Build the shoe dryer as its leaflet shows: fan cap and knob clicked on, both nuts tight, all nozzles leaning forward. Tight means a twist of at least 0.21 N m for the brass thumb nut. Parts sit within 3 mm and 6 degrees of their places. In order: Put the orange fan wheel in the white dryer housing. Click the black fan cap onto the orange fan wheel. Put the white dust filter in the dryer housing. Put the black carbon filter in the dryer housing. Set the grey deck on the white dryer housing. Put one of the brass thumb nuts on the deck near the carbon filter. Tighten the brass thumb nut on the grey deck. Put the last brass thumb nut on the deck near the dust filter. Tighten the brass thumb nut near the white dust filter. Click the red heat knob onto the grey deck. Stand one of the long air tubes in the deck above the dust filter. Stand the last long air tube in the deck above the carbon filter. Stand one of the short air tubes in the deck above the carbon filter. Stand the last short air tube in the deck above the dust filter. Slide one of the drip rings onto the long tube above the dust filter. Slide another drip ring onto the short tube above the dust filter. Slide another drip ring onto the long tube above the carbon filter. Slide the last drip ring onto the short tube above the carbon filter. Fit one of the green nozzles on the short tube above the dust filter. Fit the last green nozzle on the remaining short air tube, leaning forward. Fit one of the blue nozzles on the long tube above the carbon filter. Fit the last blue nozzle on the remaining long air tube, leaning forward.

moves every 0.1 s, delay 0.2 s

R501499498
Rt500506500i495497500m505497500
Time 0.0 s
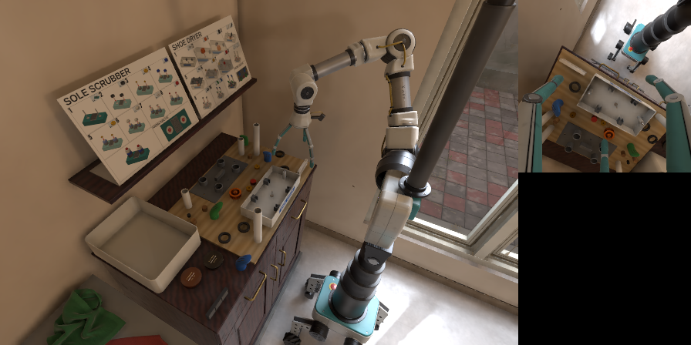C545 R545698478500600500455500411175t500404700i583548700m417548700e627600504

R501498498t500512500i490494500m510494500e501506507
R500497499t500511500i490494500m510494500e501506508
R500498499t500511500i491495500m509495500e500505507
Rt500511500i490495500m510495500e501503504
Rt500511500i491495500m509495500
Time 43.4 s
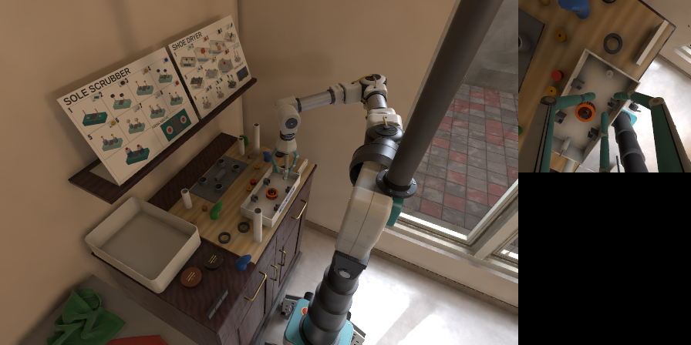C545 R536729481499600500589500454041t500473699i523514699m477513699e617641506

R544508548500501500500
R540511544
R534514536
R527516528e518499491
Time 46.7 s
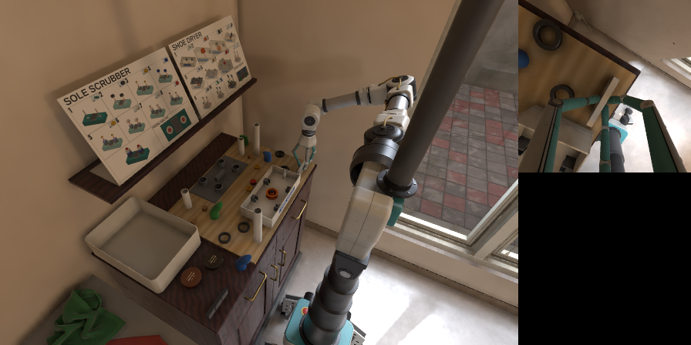C545 R561748510500600500588500452010t500484699i507505698m493506699e641639497

R500488498i493491496
R499476497500498500500m508491496
R495462494500489500500
R488453488500480500500i490492496m509493496
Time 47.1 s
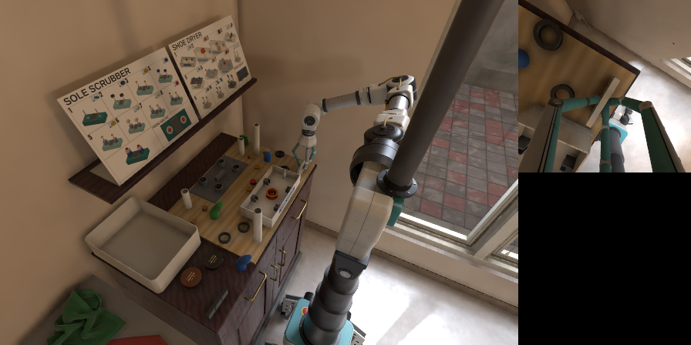C545 R561746510500600500588500452007t500485699i505505698m495505698e643638497

R480454479500473500500
R474461470500469500500
R469471461500467500500
R465480454500466500500
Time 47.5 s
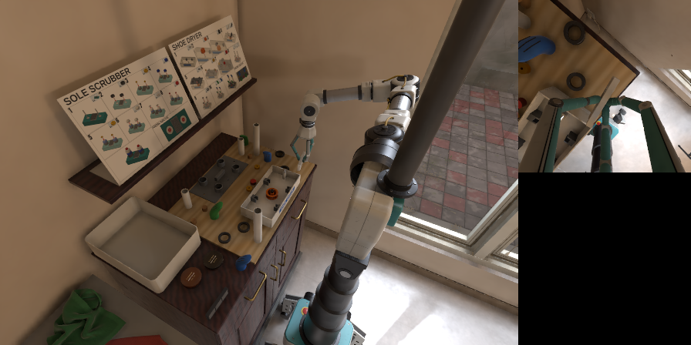C545 R556730505500600500597500476007t500485699i505505698m495505698e641637497

R463488450501466500500
R461493449501466500500e456504517
R462498448500466500500e451503516
R461501448499466500500e446503513
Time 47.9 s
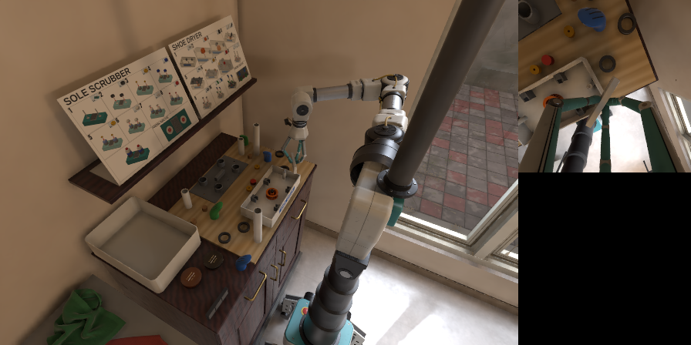C545 R543724489499600501598500518007t500485699i505505698m495505698e628640503

R462506448499466500500e442505510
R462509448500466500500
R463512450500468500500
R465513453500470500500
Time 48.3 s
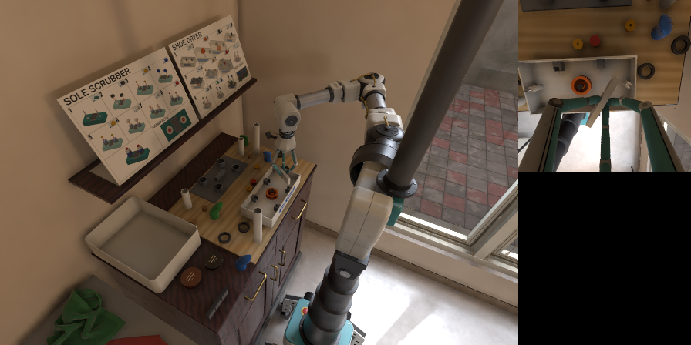C545 R529725471500600501582500558007t500485699i505505698m495505698e605641507

R471513459499474500500
R477513467499479500500
R486512479500487500500
R493511489500493501500
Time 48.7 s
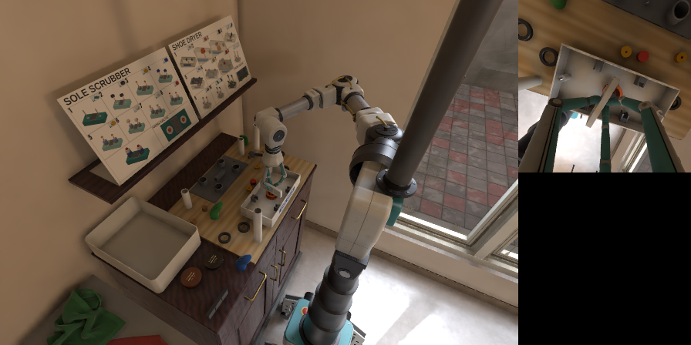C545 R518729457500600501558499581007t500485699i505505698m495505698e588644507

R498507496
R500504498
hold
hold
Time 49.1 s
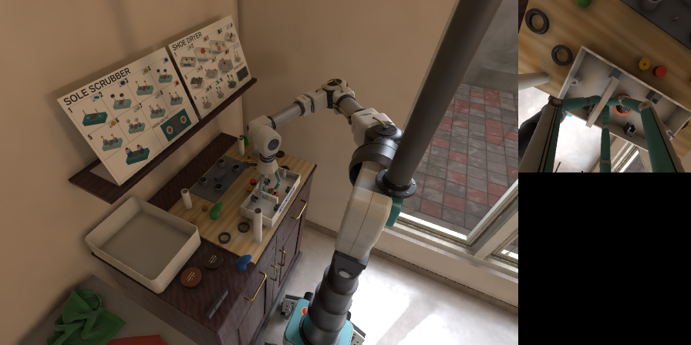C545 R514734451500600500548500588007t500485699i505505698m495505698e581647506

hold
hold
R501499499501500502500
R501500499501500504500
R502500499501499505500
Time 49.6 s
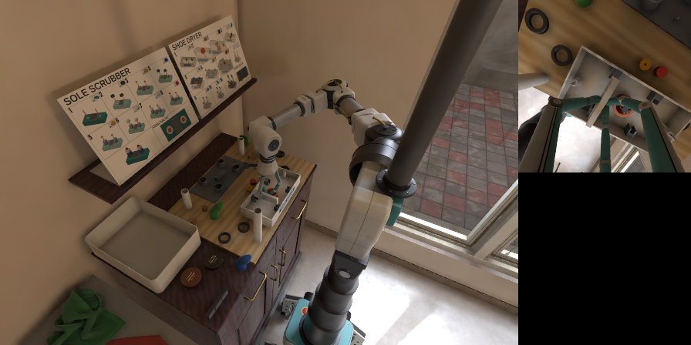C545 R514734451499600500548500588007t500485699i505505698m495505698e582647506

R502500499501499506500
R501500498501499505500
R501501498501499504500
R501502499501500502500
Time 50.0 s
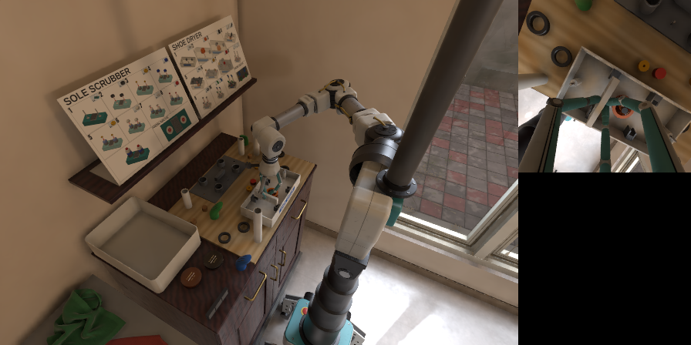C545 R514735452493600501547502588007t500485699i505505698m495505698e585647506

R501503499
R500503499t500511497i490491495m509492496e503497501
R500503498
R500502498
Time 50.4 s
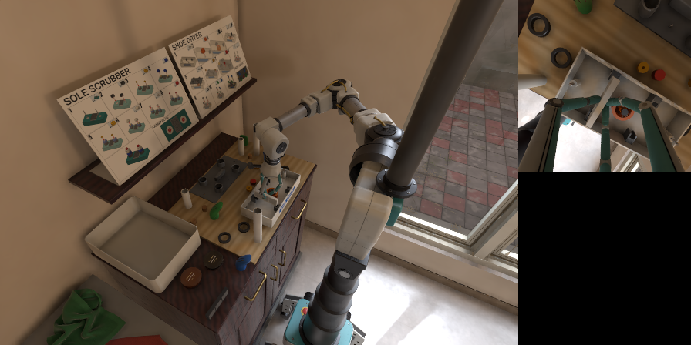C545 R514736452491600502547502588007t500485699i504505698m495505698e586647507

R502502498
R503502498
R503501497
R502501497499500499500
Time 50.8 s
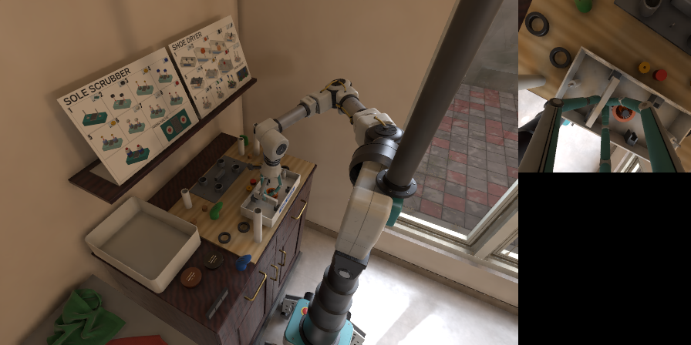C545 R514737452491600502547502588006t500485699i504505698m495505698e586647507

R500501498498500497500
R499501499498500496500
R498501500498500496500
R499501499498500497500
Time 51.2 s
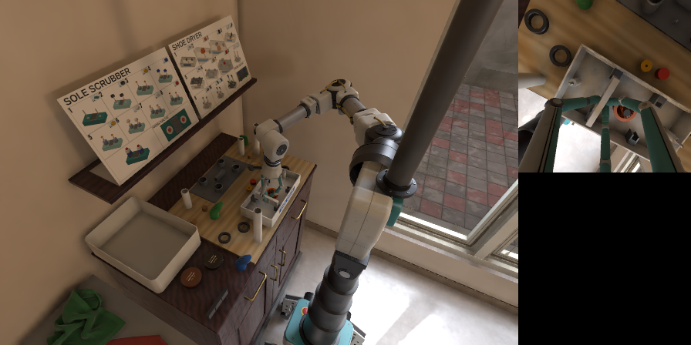C545 R514738451493600501547503588006t500485699i504505698m495505698e585647506

R499502500
R499504499
R500505499
R500506498
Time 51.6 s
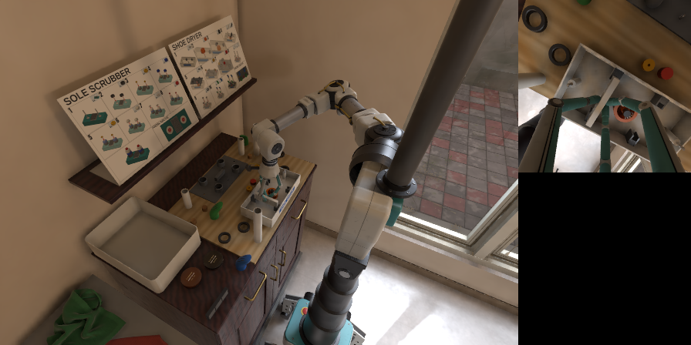C545 R514739451496600499547503588006t500485699i504505698m495505698e584648506

R500506498
R500506498
R500505499
R501505499
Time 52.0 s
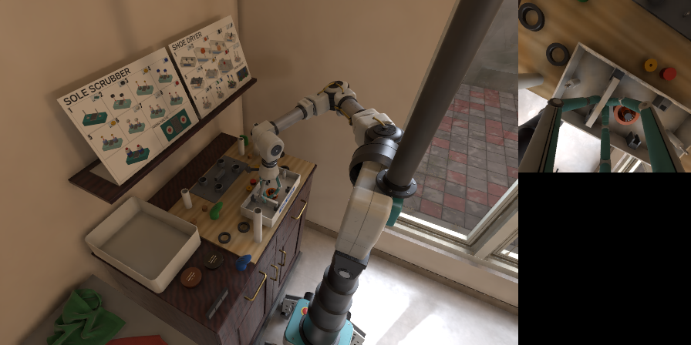C545 R514742451496600498547503588006t500485699i504505698m495505698e584649506

R501504499
hold
hold
R500501498t500509497i493493496m507494497
